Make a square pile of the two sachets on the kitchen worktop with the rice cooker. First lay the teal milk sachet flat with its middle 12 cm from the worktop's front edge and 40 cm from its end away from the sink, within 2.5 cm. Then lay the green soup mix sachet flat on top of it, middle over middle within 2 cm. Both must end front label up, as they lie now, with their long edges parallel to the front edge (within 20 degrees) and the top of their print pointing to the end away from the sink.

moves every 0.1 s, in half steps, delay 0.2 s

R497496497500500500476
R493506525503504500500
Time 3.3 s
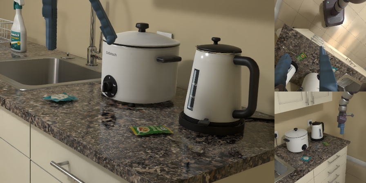C514 R460541498500600500400500510116e429422467

R487516564507512501500
R481522590510518500500
R483522597511520499500
R483522597511518499500
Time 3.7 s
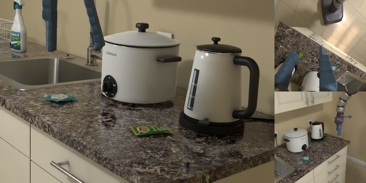C514 R458545510500600503401499517092e429425475

R481526596511518499500
R480524594514520499500
R481524596515520497500
R484524595514518496500
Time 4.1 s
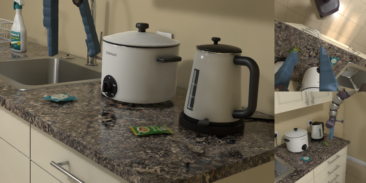C514 R455551529500600509404498529092e428431486

R484524595514518496500
R482526594514520496500
R482528594514520496500
R483528597514518496500
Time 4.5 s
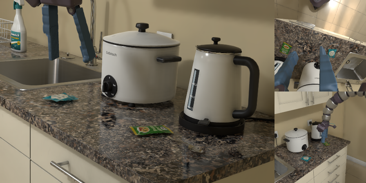C514 R452557550503599516409496542092e425438499

R482530594515518494500
R487530595515520494500
R485530594515520494500
R484536593514520493500
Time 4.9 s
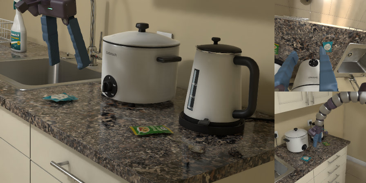C514 R449564571508597522416495554092e419448512

R485536594515520491500
R486548584514518493500
R489556576516520493500
R492546551514514493500
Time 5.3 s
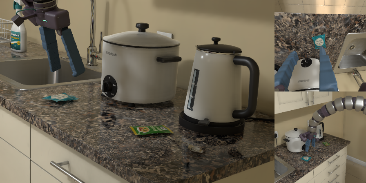C514 R446573591515595526425493566092e413461525

R495518522
hold
hold
hold
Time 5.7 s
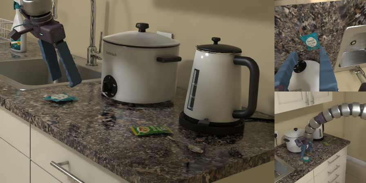C514 R444582600520593530430492571092e409473532

hold
hold
R498492499
hold
hold
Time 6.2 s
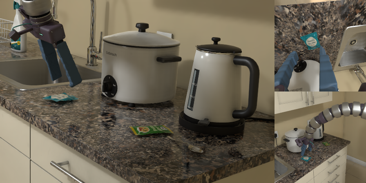C514 R444582600520593531430491571092e409472531

hold
R494540508500498500500
R492580516500494500500
R494570513
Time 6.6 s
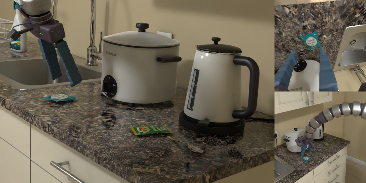C514 R444582600520593531430491571092e409476532

R497532503
R497508497
R497506497
R498504499
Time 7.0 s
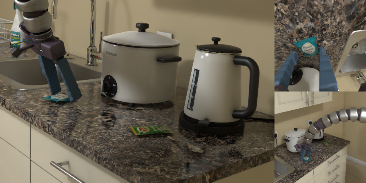C514 R444595602519593531428492569092e410485534

hold
hold
R498502499500500500461
hold
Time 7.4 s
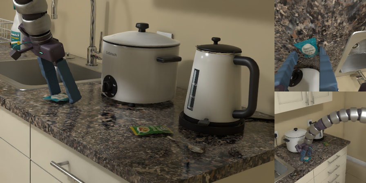C514 R443595602519593531428491569092e410485534

hold
hold
hold
hold
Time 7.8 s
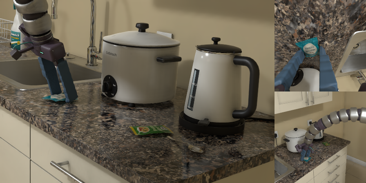C514 R444595601520593530428492569058e410486534

R493492502
R494478501
R500456497
R506440489
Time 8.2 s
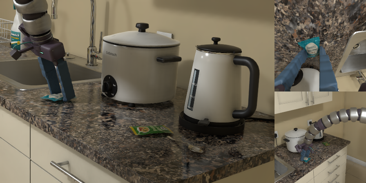C514 R443595602519593531428492569054e410484534

R506446487
R502474488
hold
hold
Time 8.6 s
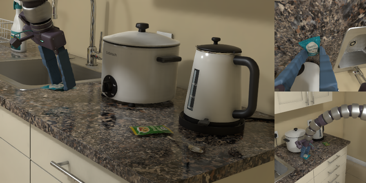C514 R445585601519593532428491569054e410476532

hold
hold
hold
hold
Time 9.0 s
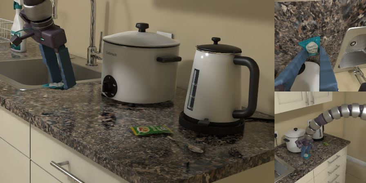C514 R445585601519593531428491569054e410476532

R497494497
hold
hold
hold
R506488479500484500500
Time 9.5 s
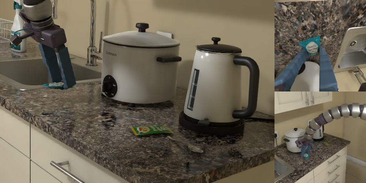C514 R445585600519593532428491569054e410476532

R516478461500470500500
R522474451500464500500
R519484451499464502500
R521486452499464502500
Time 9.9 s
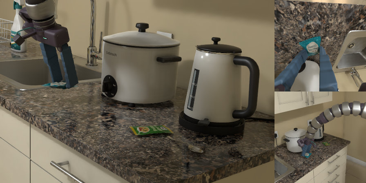C514 R446583597516593534421491561054e414472528

R522488454499464502500
R520492450499462502500
R520494450499464502500
R520492450499464502500
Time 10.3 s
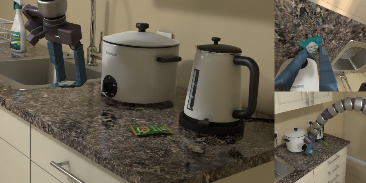C514 R451580586507593537408492537054e423467519

R520494450499464502500
R520496450499464502500
R522498451498464499500
R520500447498464499500
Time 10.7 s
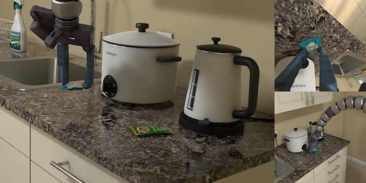C514 R457580574495593537401491507054e436466509

R522500448499466502500
R522502448499466502500
R522504451500464500500
R519504451500464500500e542518480
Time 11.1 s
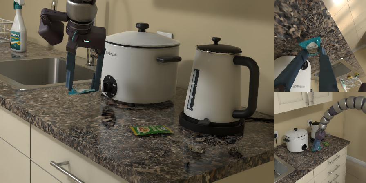C514 R461580565486593534402491484054e442467504

R523508449500464500500
R520512450500466500500
R520516454500466500500
R514528457499464502500
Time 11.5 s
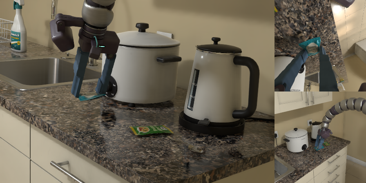C514 R466582554477593529410491457054e451471499

R512534469500468500500
R505536484501480498500
R499530494
R498522499
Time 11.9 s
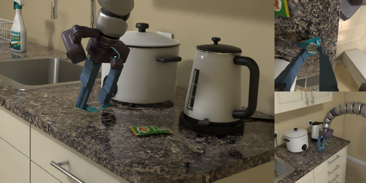C514 R470589545470593522424491436054e457480497

R497516497
hold
hold
hold
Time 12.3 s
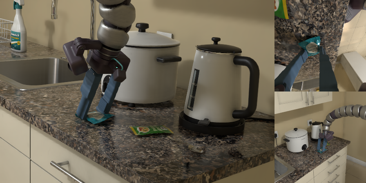C514 R471595545470593521426491433054e458486497

hold
hold
R498498499
R498498499500500500528
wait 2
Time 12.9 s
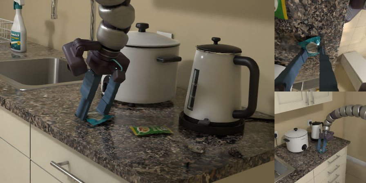C514 R471595545470593521426491433054e458485497

hold
hold
hold
R495494496
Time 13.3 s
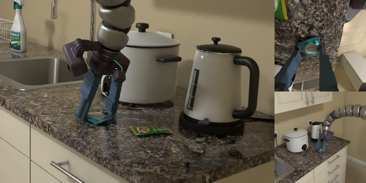C514 R471595545470593521426491433082e458486497

R489490491
R488474490
R491452492
R497446495500508500500
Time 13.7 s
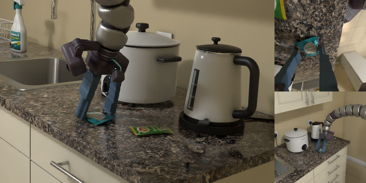C514 R469594544470593521426491433082e457482496

R504458495497524500500
R513468497497532500500
R520474498498536499500
R527480496498536499500
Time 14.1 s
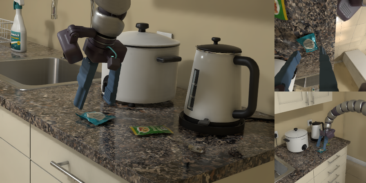C514 R470585543473593525418492443082e456472493

R527482496497536500500
R528484497498536499500
R528486497497536497500
R528488494496536499500
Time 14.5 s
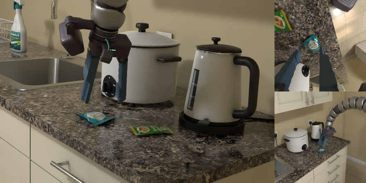C514 R476581543482594530406492468082e455468490

R531490494498536499500
R532492493498536499500
R531492494498536499500
R529494496498536499500
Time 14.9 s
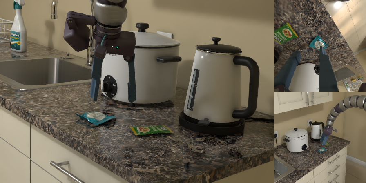C514 R482580542489594532401492492082e455466489

R531494494497536497500
R529494493497536497500
R529494493498538499500
R530496491498536499500
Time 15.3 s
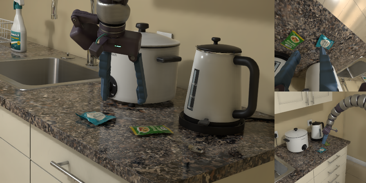C514 R490579541500595532403492523082e454464488

R532496493497536500500
R531496494497536500500
R531498494498538499500
R531498494498538499500
